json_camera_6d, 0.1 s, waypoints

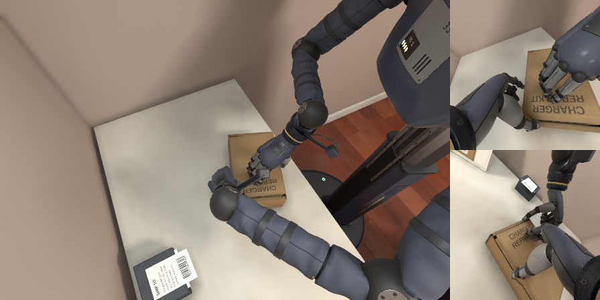R 140 70 750, 0 52 85, -85 45 -28, 86, tips 13 -3 125, 22 98 126, 4 99 125, -12 101 122, -28 100 105. L 36 110 745, 36 40 84, 47 70 -53, 57, tips 17 4 124, 15 -94 126, 6 -44 73, -9 -41 64, -21 -40 58. Base. Camera 776, 0 -52 -85
{"right": {"position": [0.140, 0.070, 0.750], "rotation": [0.529, 0.723, -0.445, -0.849, 0.451, -0.276], "gripper": 0.086, "thumb": [0.013, -0.003, 0.125], "index": [0.022, 0.098, 0.126], "middle": [0.004, 0.099, 0.125], "ring": [-0.012, 0.101, 0.122], "little": [-0.028, 0.100, 0.105]}, "left": {"position": [0.036, 0.110, 0.745], "rotation": [0.806, -0.589, -0.064, 0.471, 0.703, -0.533], "gripper": 0.057, "thumb": [0.017, 0.004, 0.124], "index": [0.015, -0.094, 0.126], "middle": [0.006, -0.044, 0.073], "ring": [-0.009, -0.041, 0.064], "little": [-0.021, -0.040, 0.058]}, "base": [0.000, 0.000, 0.000]}

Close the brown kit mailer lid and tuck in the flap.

{"right": {"position": [0.139, 0.073, 0.755], "rotation": [0.529, 0.725, -0.441, -0.845, 0.500, -0.190], "gripper": 0.087, "thumb": [0.014, -0.006, 0.124], "index": [0.022, 0.094, 0.127], "middle": [0.004, 0.100, 0.125], "ring": [-0.012, 0.101, 0.122], "little": [-0.028, 0.100, 0.105]}, "left": {"position": [0.038, 0.113, 0.749], "rotation": [0.807, -0.587, -0.067, 0.472, 0.708, -0.525], "gripper": 0.055, "thumb": [0.015, 0.001, 0.124], "index": [0.015, -0.094, 0.126], "middle": [0.006, -0.044, 0.072], "ring": [-0.009, -0.041, 0.063], "little": [-0.021, -0.040, 0.057]}, "base": [0.000, 0.000, 0.001]}
